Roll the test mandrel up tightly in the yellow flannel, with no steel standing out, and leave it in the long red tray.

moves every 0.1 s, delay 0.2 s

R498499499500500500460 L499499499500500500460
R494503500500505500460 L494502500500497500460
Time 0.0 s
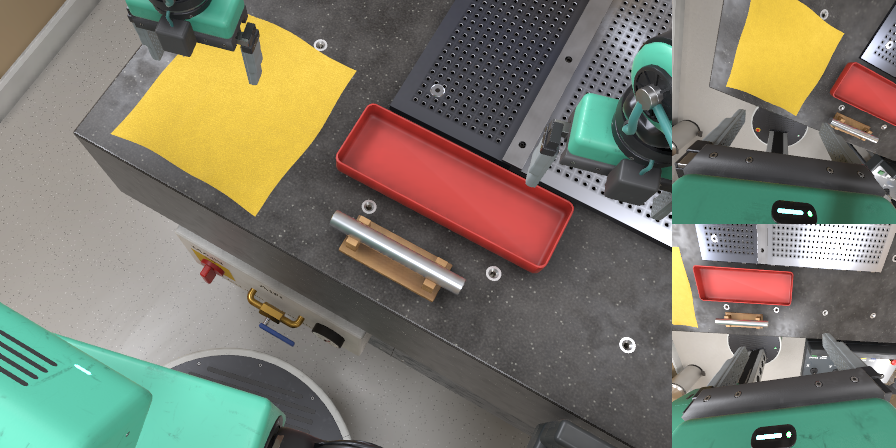C571 R563656312500600500596500473110e596630230 L462676360500600500596500472110e370633363

R487510502500512500460e502503508 L488507502500493500460
R481515503500517500473e504507512 L481511504500490500460
R479517504500519500500e504508513 L478513505500487500460
R480516504500520500500 L477514505500486500476
R481516503500520500500 L476515505500486500500
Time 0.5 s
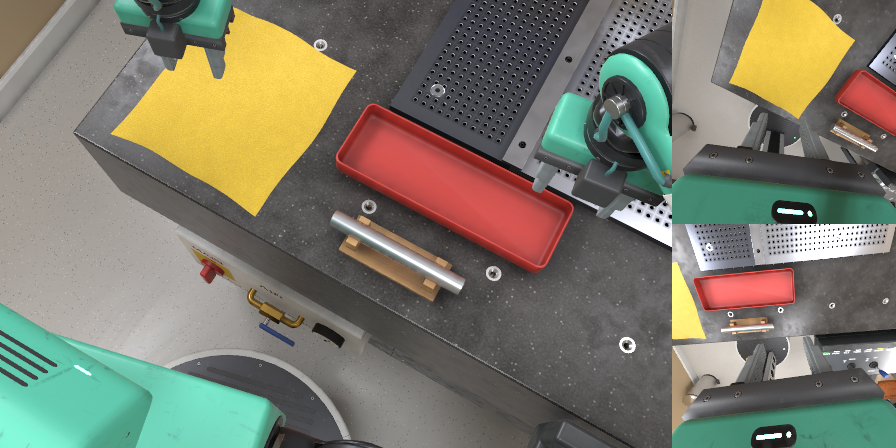C571 R557662314500600500588500453055e597632234 L456681362499600500599501485029e363635363

R480516503500519500500 L476515505500486499500
R480516503500519500500e501501513 L476515505500485500500
R480516503500520500500 L476515506500485500500
R481517503501520500500 L476515506500486500500
R480516504501519500500 L476515505500486500500
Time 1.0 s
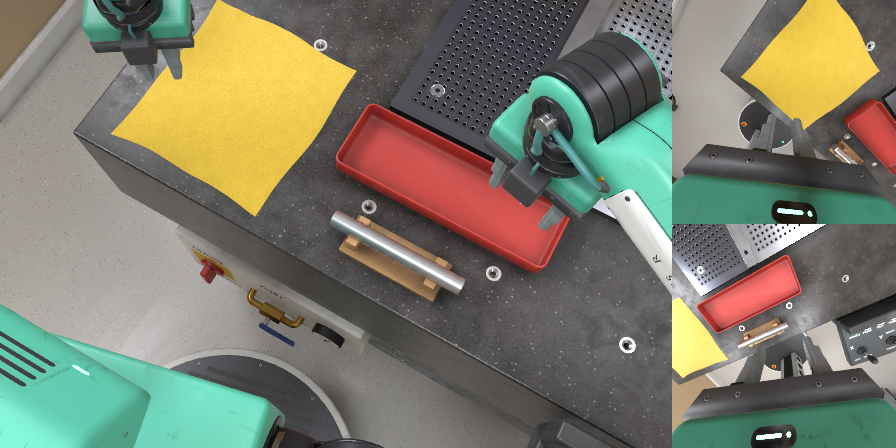C571 R547672316500600500563500422055e597632239 L443690365500600500599500514024e351639361

R480516503500519500500 L476514505500486500500
R480516503500519500500 L476514505500486500500e479506492
R480517503500520500500e494489513 L476515505500486500500
R481516503500519500500e496493515 L477515505501485500500
R481516503500519500500e498499519 L476515505500485500500
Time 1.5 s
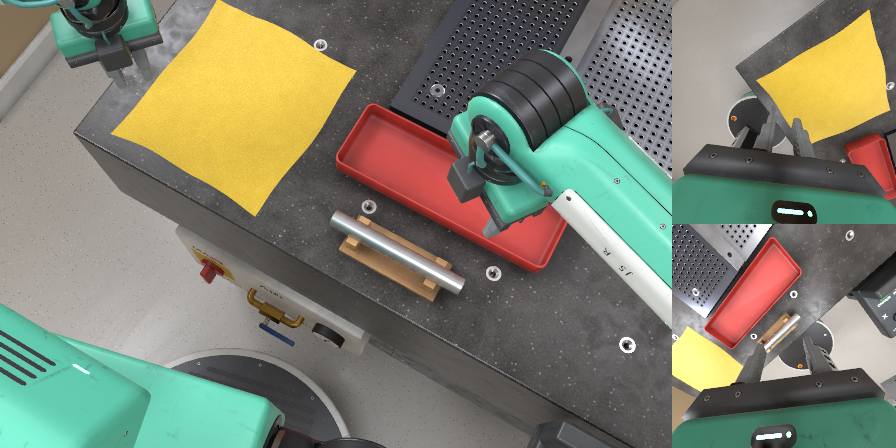C571 R538680318500600500536500407055e595628245 L432697368500600500593500536024e340643357

R481517504501519500500 L477515505500486500500
R480517504501520500500 L477515506500486500500
R480516503500520500500 L477515505500486500500
R481516503500519500500 L476514505500486500500
R481517503501519500500 L476514505500485500500
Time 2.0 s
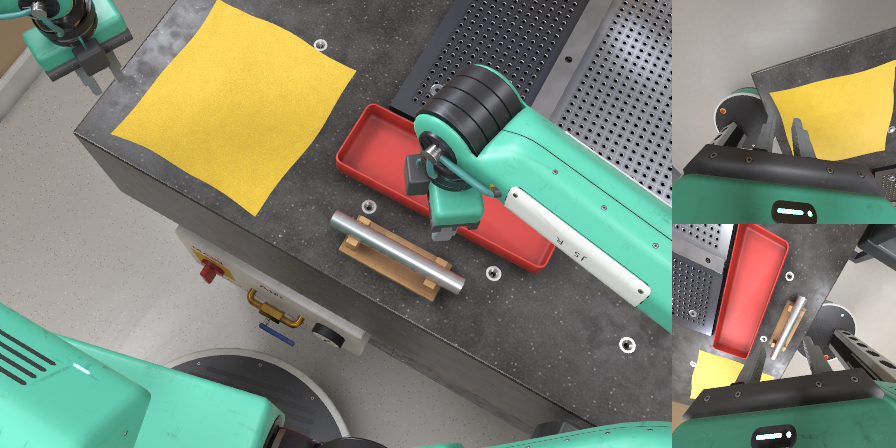C571 R528689320501600500501500400055e592625254 L420705371500600500581500559024e329649352

R481517503501519500500e490489519 L477515505500485500500
R481516503500520501500e488488520 L478514505501486500500
R481516503500520501500 L479513504501488500500
R482516503500518500500 L482511504500489500500
R484515503501516500500 L486509503500491500500
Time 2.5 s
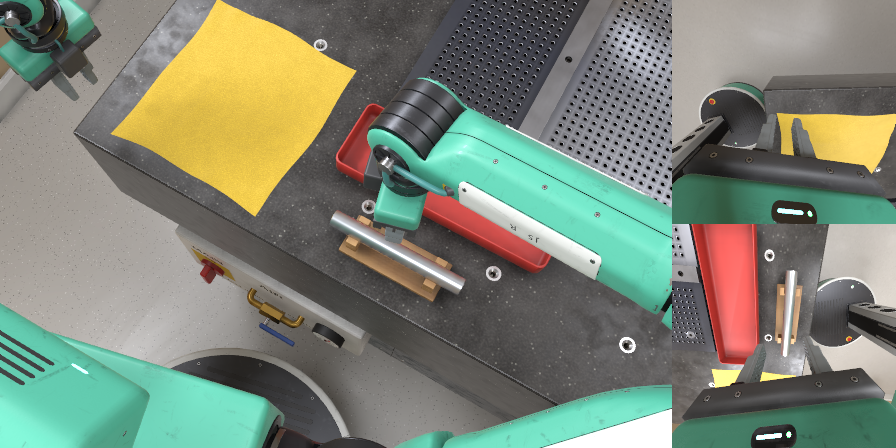C571 R518698322500600499466500406055e587619264 L409713374500600500563499577024e319654346

R489510502501512500500 L491505502500494501500
hold
R499500498 L500499498500500500500
hold
R500499499500500500500 L500499499
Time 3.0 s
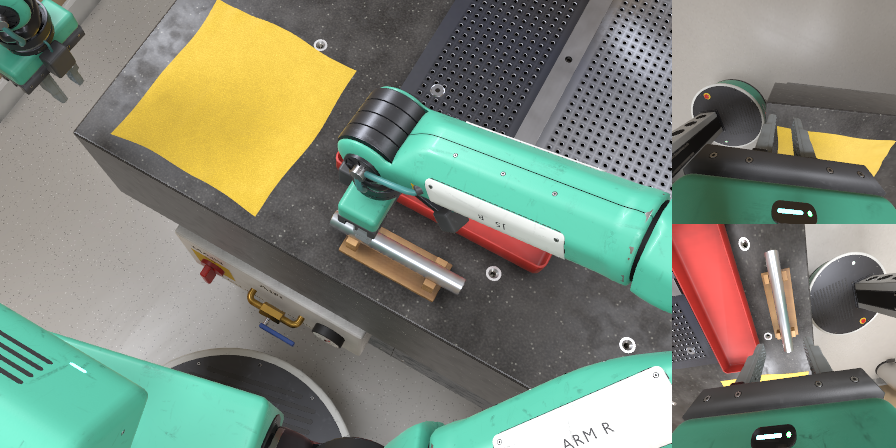C571 R513702323500600500451500413055e583617270 L405716375500600500556500583024e317655344

hold
hold
hold
L500498499
hold
hold
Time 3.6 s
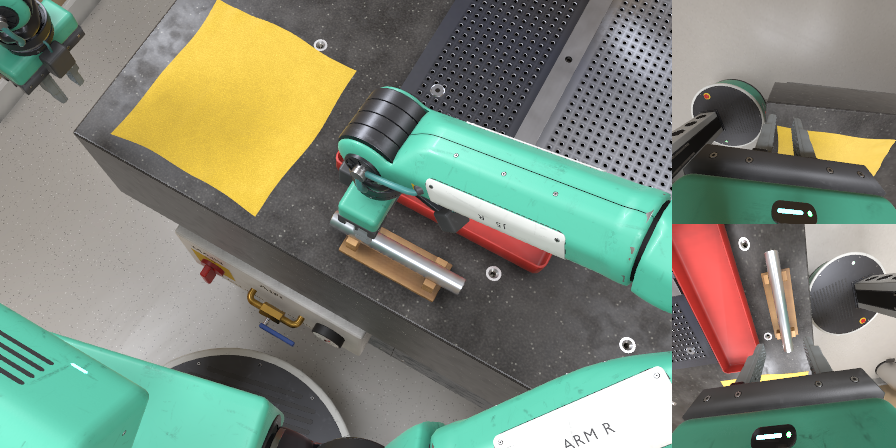C571 R513702323500600500451500413055e583617270 L404716375500600500556500583024e317656344

R501501498
R504508496e507511501
R508517493e513522500
R512525491
R514529490e518529496
R512531491e518531498
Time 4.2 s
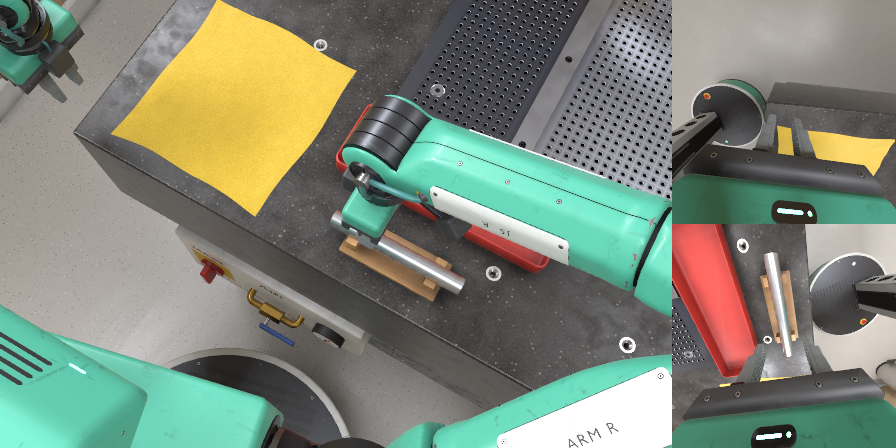C571 R515707321500600500451500413055e588624269 L404716375500600500556500583024e317656344

R510532492e513528501
R506528495e510524503
R502523498e507523506
R500517499e504518507
R500512499e502510505
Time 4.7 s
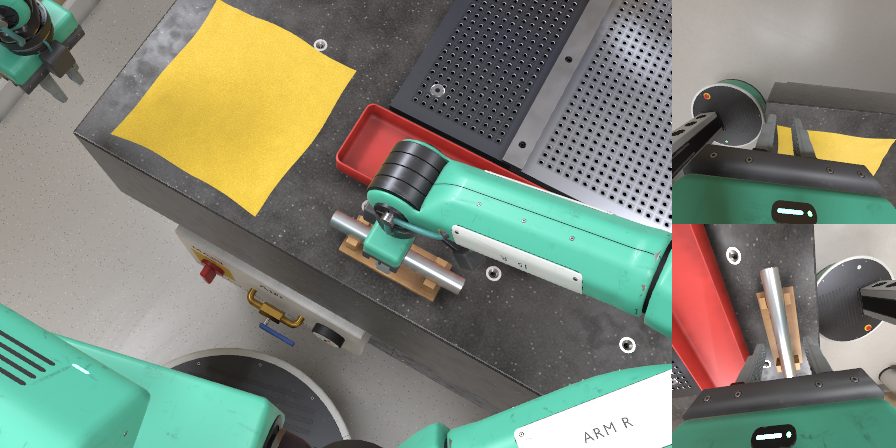C571 R520723318500600500451500413055e594638270 L405715375500600500556500583024e317656344

R500506499
R500502499
hold
R500499499500501500460
R500499499500501500460
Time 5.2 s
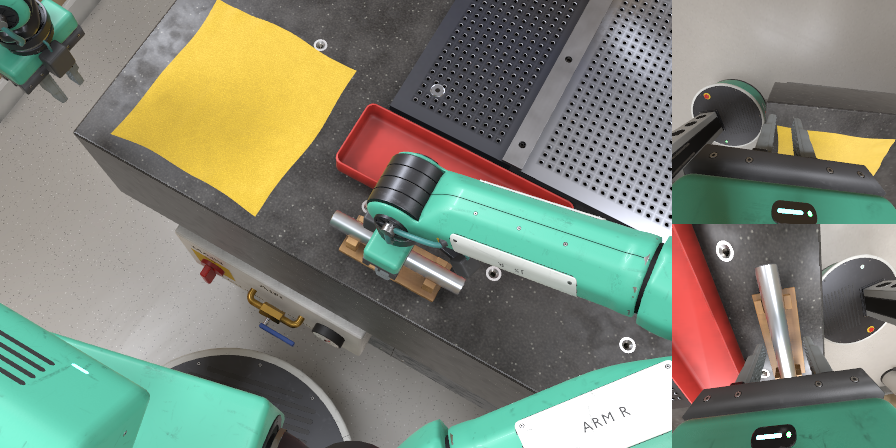C571 R520727318500600500451500413055e594641271 L405715375500600500556500583024e317656344

R500499499500500500460
R500499499500500500472
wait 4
R500499498
hold
hold
R500487498
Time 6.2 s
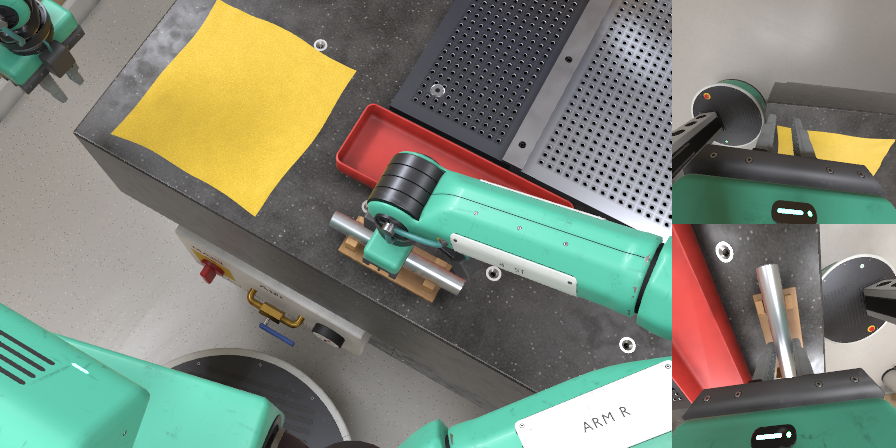C571 R521727318500600500450500413025e594641271 L405715375500600500556500583024e317656344

R498475499
R488469508 L500499498
R476471517e483480525
R465481526e473479542
R458492531e467484551
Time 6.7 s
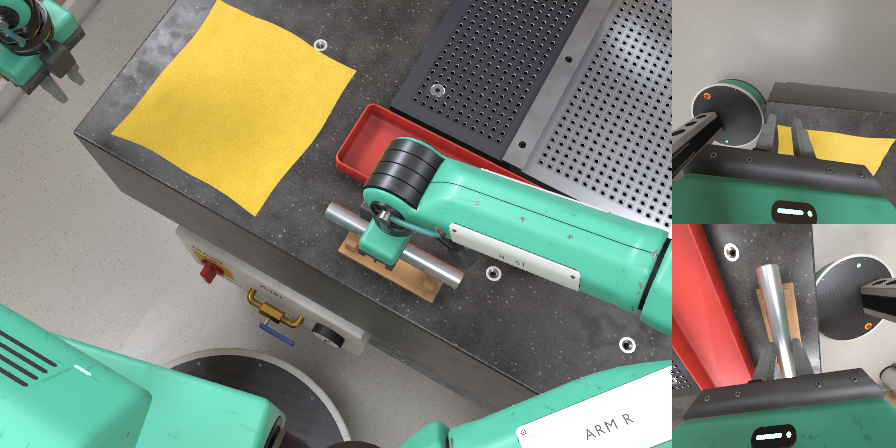C571 R516718321500600499450500413025e591636274 L405715375500600500556500583024e317656344

R455499533501500501500e463490553
R454499533e462492549
R455499532e460496546
R456499532e458501544
R456500533e459502540
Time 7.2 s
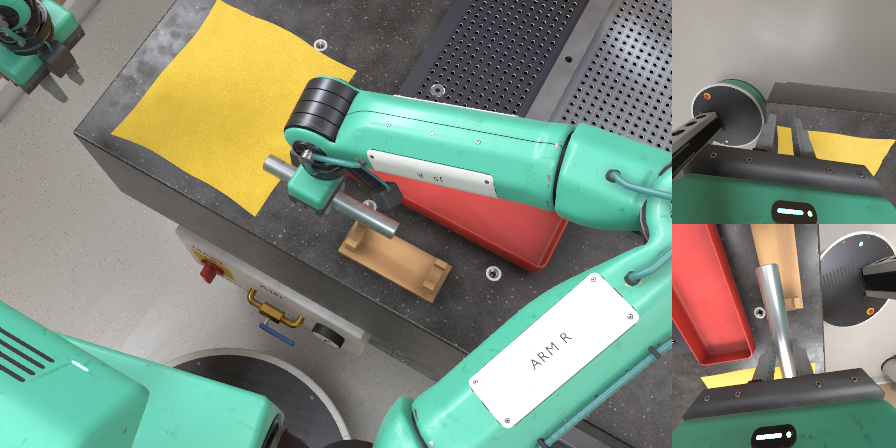C571 R494717338500600500450500413025e572630300 L405716375500600500556500583024e317656344

R456499533e458504537
R456499532e457506534
R456500532e457508531
R458506531e457512529
R462512529e459516527
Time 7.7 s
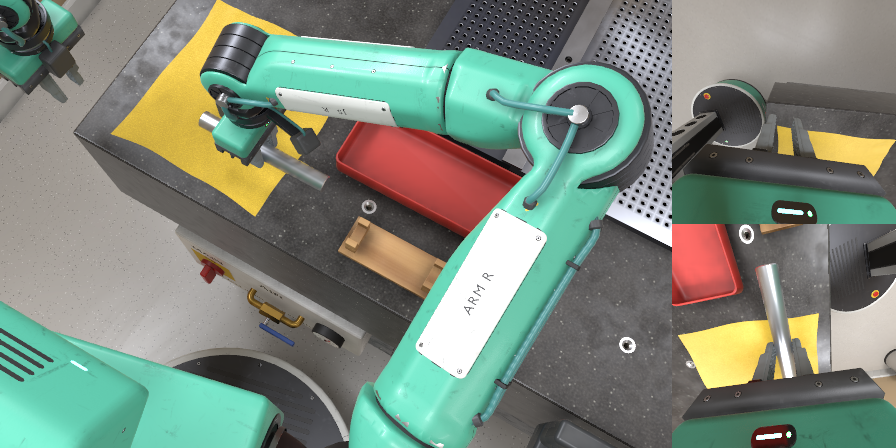C571 R470718355500600500450500413025e550632318 L404716375500600500556500583024e317656344

R469517524500501501500e464518523
R476519519
R483517513
R488513509501500500500
R495505505
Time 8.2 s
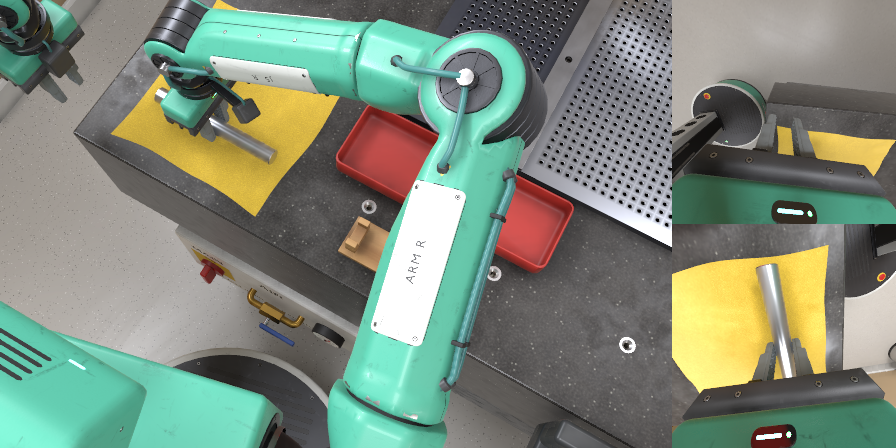C571 R455728367500600499449499414025e533640329 L404716375500600500556500583024e317655344

R499500501
hold
hold
hold
hold
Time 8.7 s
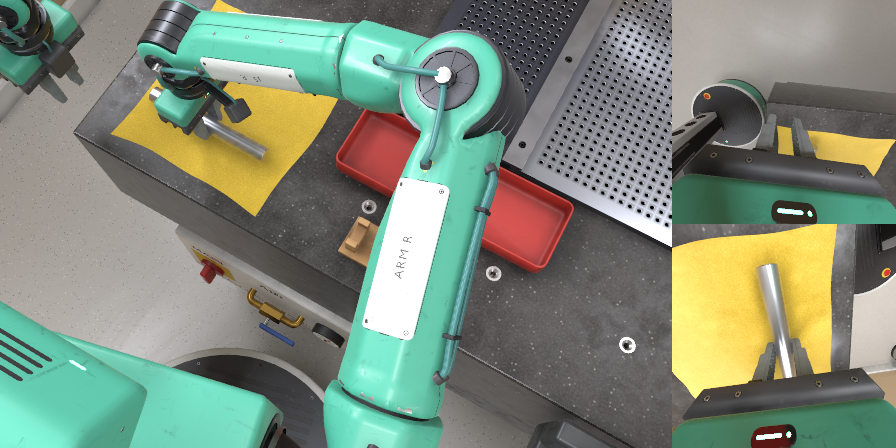C571 R453730368500600500449500414025e531641330 L404716375500600500556500583024e317655344

R500498498
R501500498
R501502499
R501503499
R500503499
R500503499
R501503499501500500500
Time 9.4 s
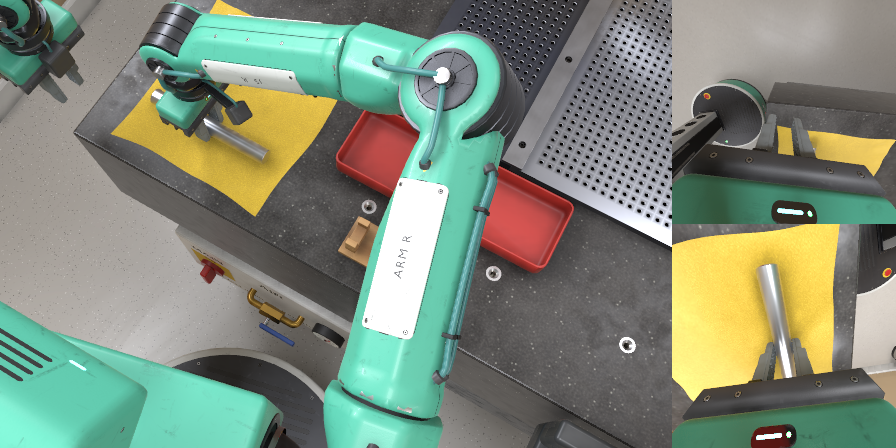C571 R453732368500600500449500414025e531643330 L404716375500600500556500583024e317655344

R501496498
hold
hold
hold
hold
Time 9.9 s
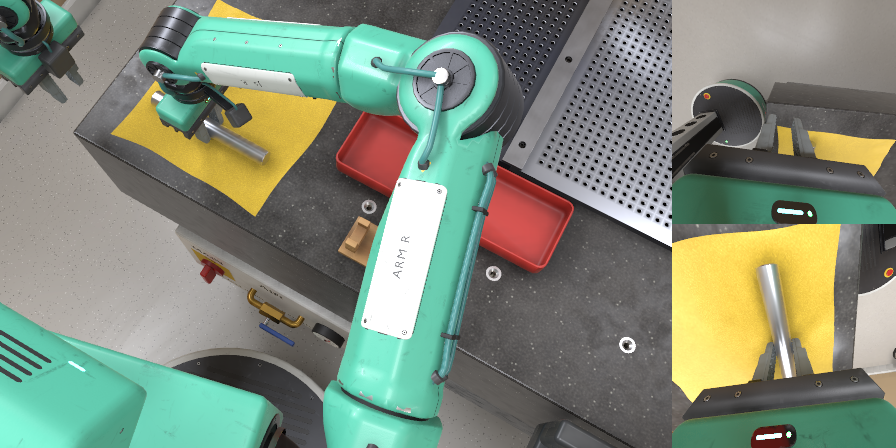C571 R453732368500600500449500414025e531643330 L404716375500600500556500583024e317656344

hold
R501499499500500500513
hold
hold
hold
hold
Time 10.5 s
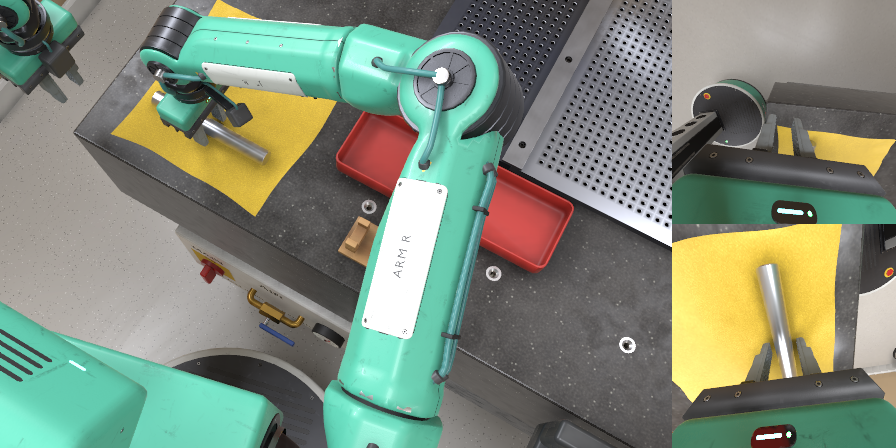C571 R453732368500600500449500414038e531643330 L404715375500600500556500583024e317655344

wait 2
R501491498
R503483497 L501499498
R510477492500499500500 L505503496
R518479484500498500486 L510508493
R525485473500497500500 L514512491
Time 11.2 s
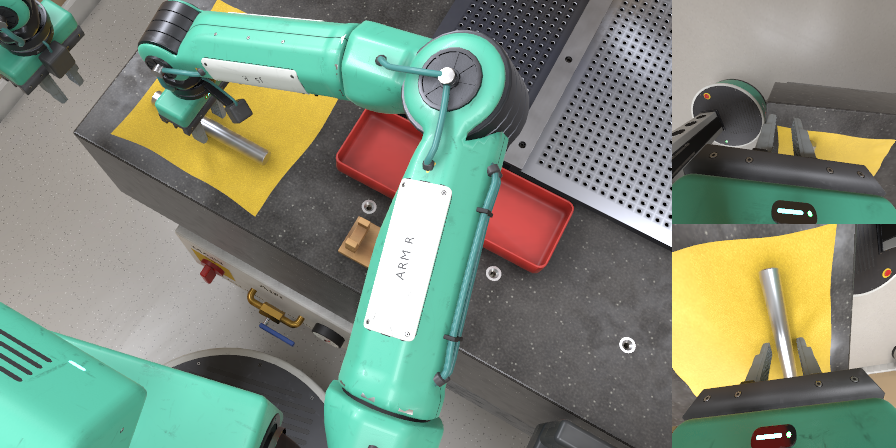C571 R455727367500600500450500414038e533640328 L405716375500600500556500583024e317656344

R528493464500497500500 L517513489
R525500456500497500500 L518514488
R520504453500498500500e524491484 L517515488
R514508456499498500500e516495489 L515514490
R509509463e510498493 L513511491
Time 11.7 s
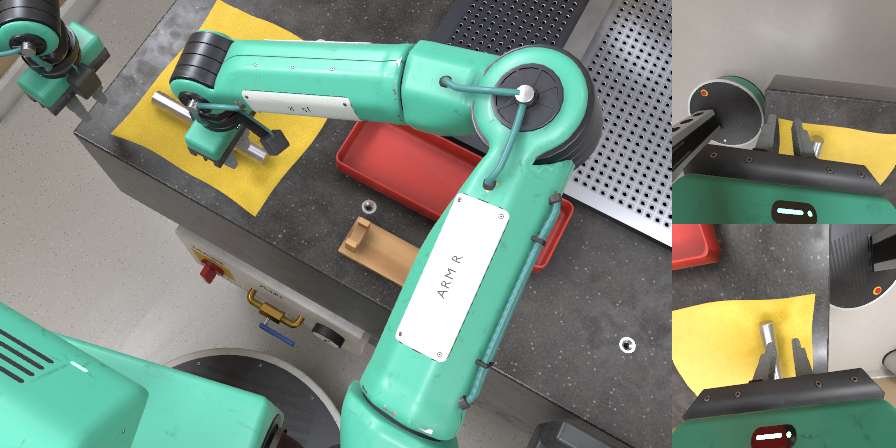C571 R467724349500600501454501411024e548634320 L413724370500600500556500583024e323657349

R504509473499499500500 L511509493
R502508483500499500500 L509506494
L505503496
R500501497
hold
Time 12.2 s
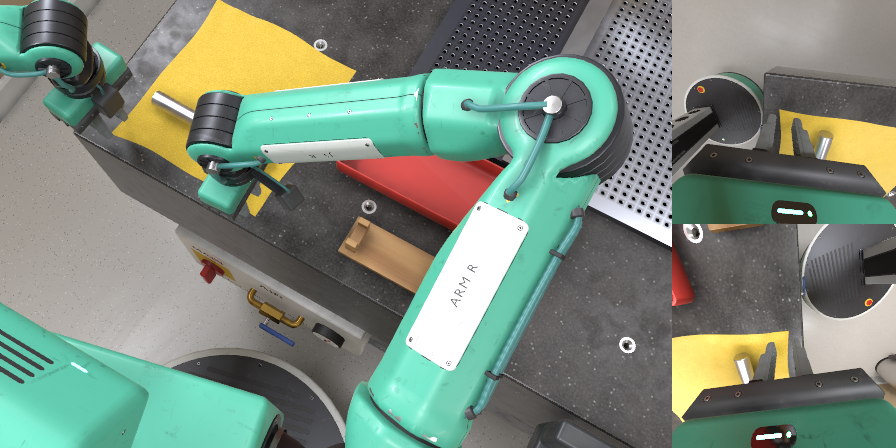C571 R469728337500600500456500410024e551633318 L418728367500600500556500583024e327659353

hold
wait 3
L501498498
hold
hold
L501499499
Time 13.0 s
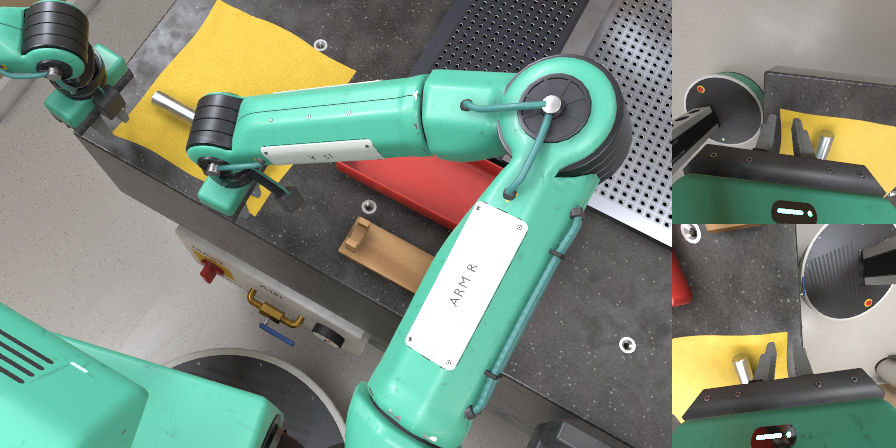C571 R469728337500600500456500410024e551633318 L418728367500600500556500583024e327659353

hold
R502502498 L501502500
R503506498 L500507501
R504510498500500499500 L500510501
R503511498 L500511500
R501510498 L500509499e503502502
R500507499 L500507498e504501502
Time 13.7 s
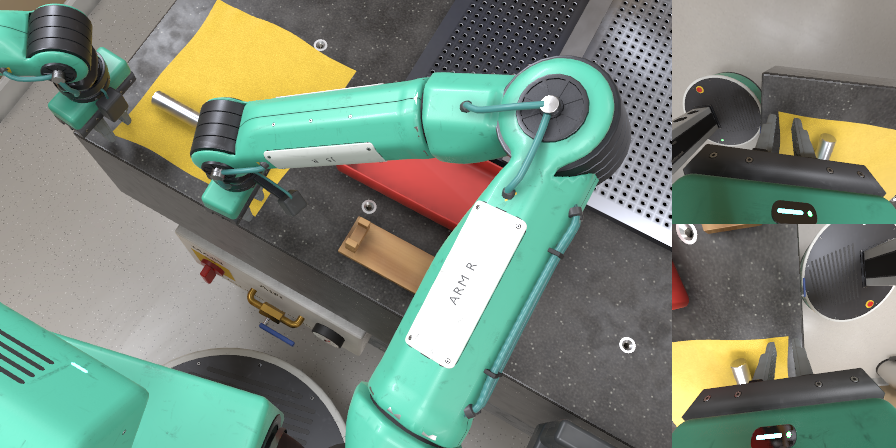C571 R470732336501600500456500410024e550635319 L418732367500600500556500583024e327661353

R500504499 L501504499
hold
R501503499
L500503499500501501500
hold
hold
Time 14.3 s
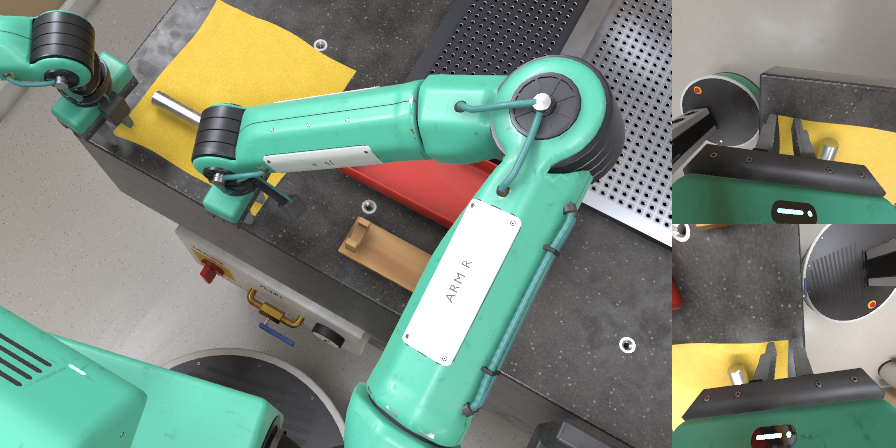C571 R470734336501600501456501410023e550636320 L418734367500600500556499583024e328660354

R501503500 L501502500
R502502502499500500491 L502502502499500500491
R503502503 L503502503
R504502503500500501493 L503502503500500500492
R503503502500500501493 L502502502500500501493
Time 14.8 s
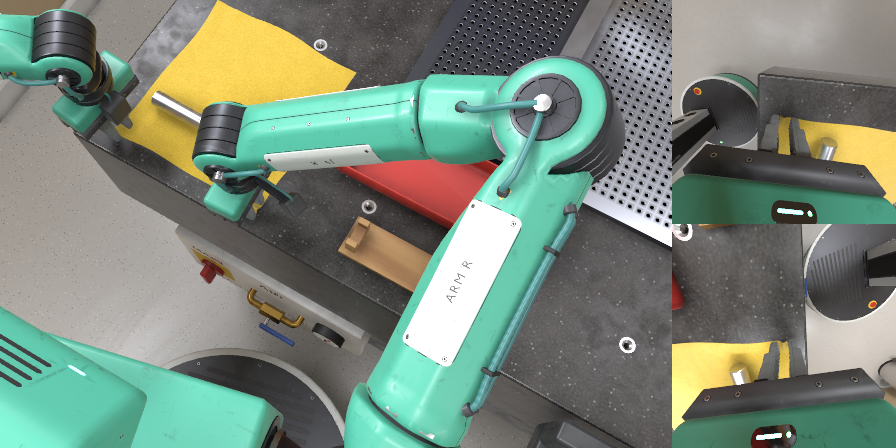C571 R471734337501600500456500410014e550636320 L419734368500600500557500582015e328661354

R502503500500500500495 L501502501500500501495
hold
hold
hold
R505493501 L501493503
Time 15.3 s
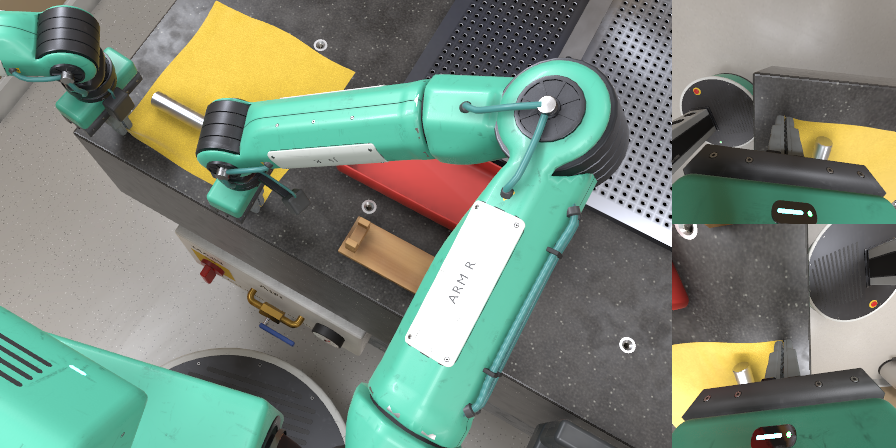C571 R471734338500600501456501410002e551636319 L419734369500600500557500582002e329660354

R508484503 L501484507
R511480509 L505480512
R513482513 L508482517
R516488519 L512487522
R518493523 L514492526e518494510
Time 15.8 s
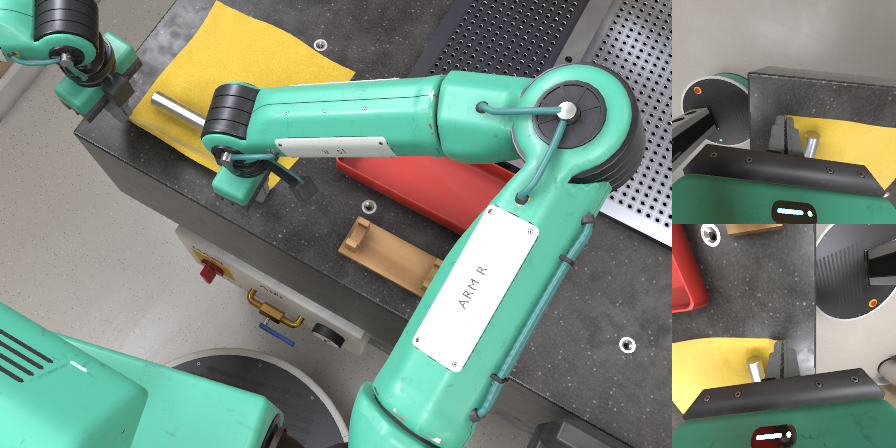C571 R474727342500600501456501410002e555634316 L421727374500600500557500582002e331658355

R518499524 L514498526
R517503521e503505500 L513502524
R514507517 L510507519
R511509513 L507509515
R507511506 L503510509
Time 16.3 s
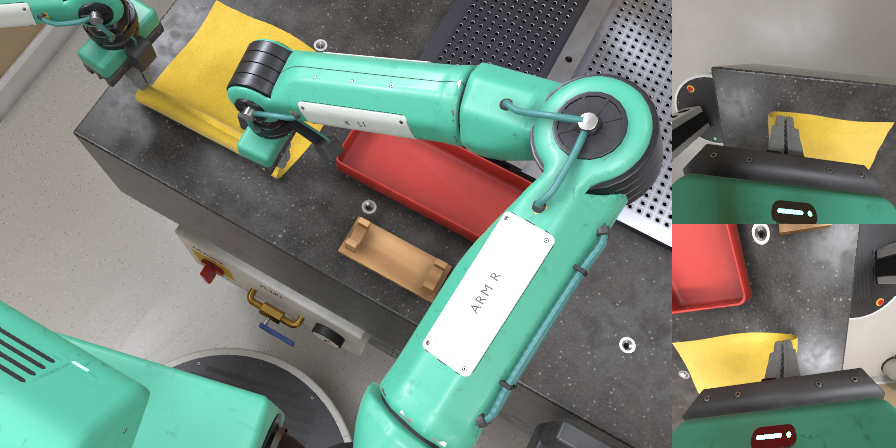C571 R482727354499600501456500410002e558636315 L428727386500600500557500582002e340658360

R504511501 L500510504
R501509497 L498509499
R500507495 L496507497
R500506494 L496505497
R501504495 L496504498
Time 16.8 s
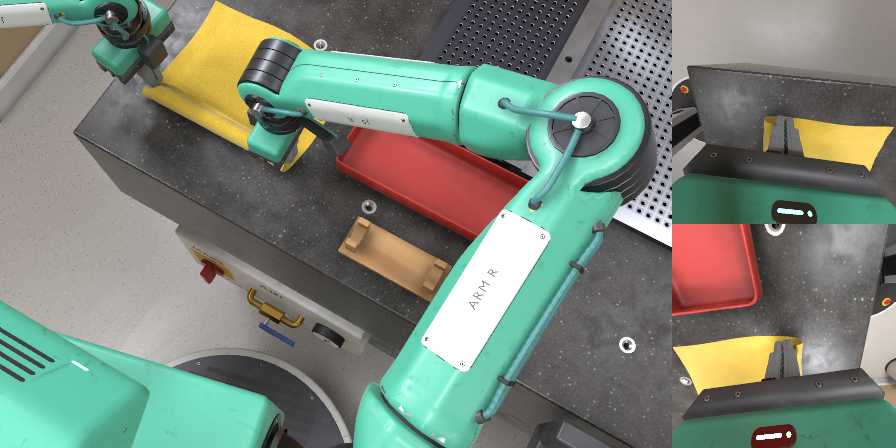C571 R483732356500600501456501410002e558639316 L430732388500600500557500582002e341660361

R501502496
R501501497499500499513 L497500499500499501513
L498500500
R501500499 L500500500
R501499501 L502499500
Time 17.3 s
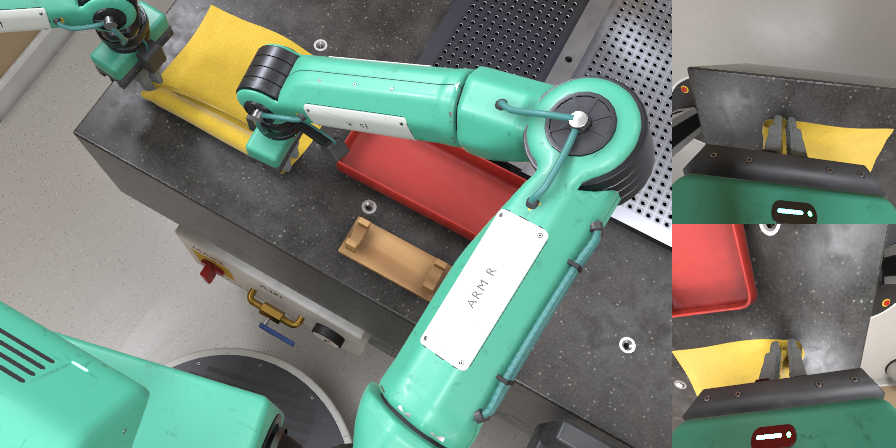C571 R483733355500600501456501410015e558639317 L429733387500600500556500583015e341660361

R502498502 L503497501
R502492503 L503492502
R502485502 L502485502501500500497
R502477499 L503477499
R505471495 L505472493500499500500
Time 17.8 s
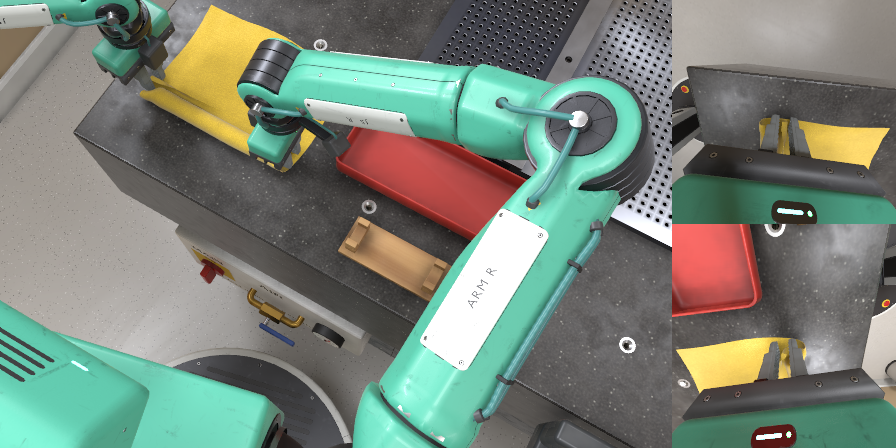C571 R483729357500600500456500410015e558638316 L430729389500600501556500583012e342659361

R516472487 L514477481500498500500e509486502
R528477478500501500540e526487473 L525486469500498500500
R536481472500500500540e532489466 L531494461500498500500
R539484470500500500540e534493462 L532497459500497500500
R539486470499500500521e533498461 L529500462
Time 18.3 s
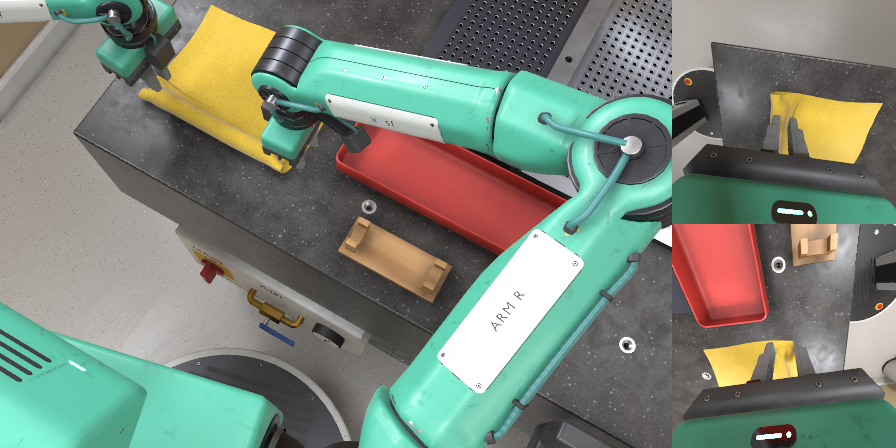C571 R493718349500600501456501410049e568631305 L438721378500600501554500584012e347653363

R536487471e531500461 L525501467499498500500
R532488475e527501464 L518506476
R526490479e521502470 L511510483500499500500
R515494487 L505507492
L501502497
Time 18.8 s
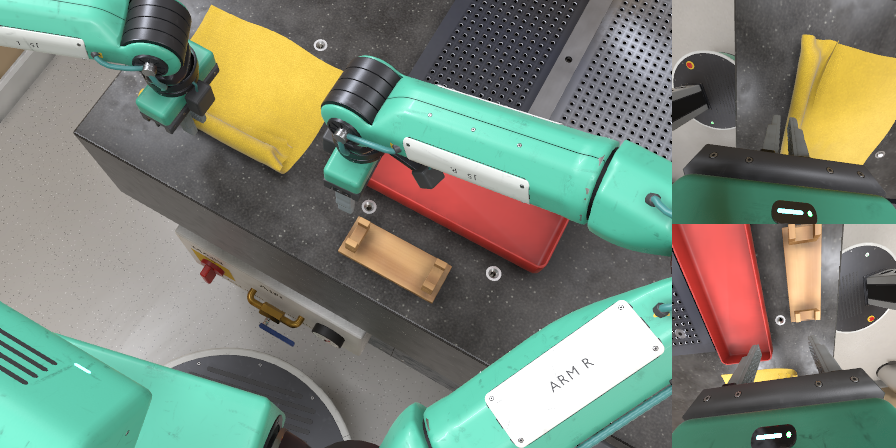C571 R511712336500600500456500410070e584631285 L450724363499600500551500586012e358653367

hold
hold
hold
hold
hold
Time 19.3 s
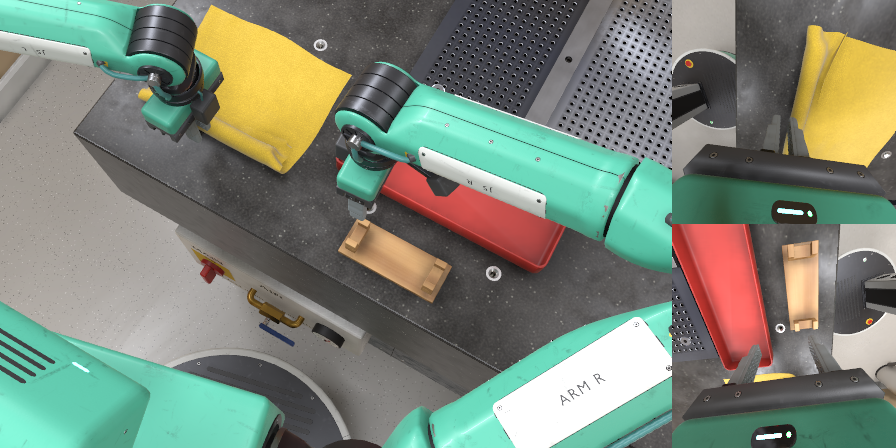C571 R512711335500600500456500410070e585631283 L450724363500600500551500586012e359653367

L499500500
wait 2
L499499499
R501498498 L499500499
R508495492 L500507500500499500500
R518492485 L501513502
R528489477 L504510507
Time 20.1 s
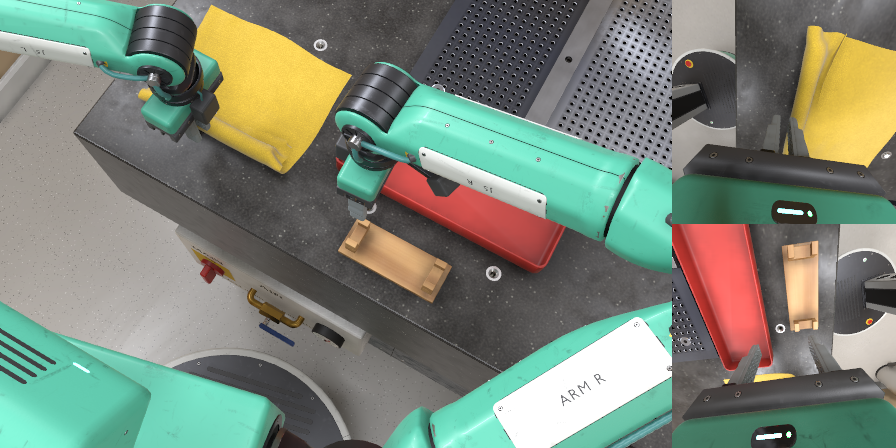C571 R513711335500600500456500410070e586631282 L450725363500600500551500586012e359654367

R535486472e523509452 L508502513500500499500
R540485468e523512444 L511500518
R542484467 L512500521
R544483465 L513499522
R544483465 L513500522
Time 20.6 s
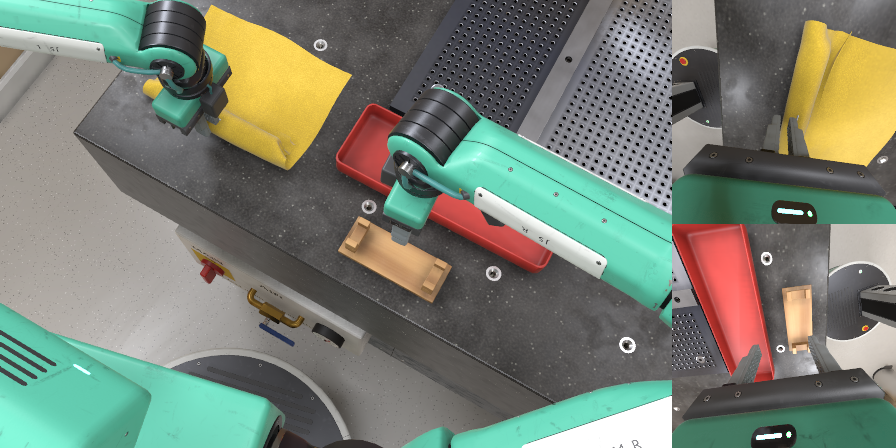C571 R529705322500600501456500410070e597637256 L454728369500600500550500587012e362656368

R544483464 L513500522
R543483465 L512500522
R543483465 L511501520
R543483465 L508500516
R543483465 L504493507
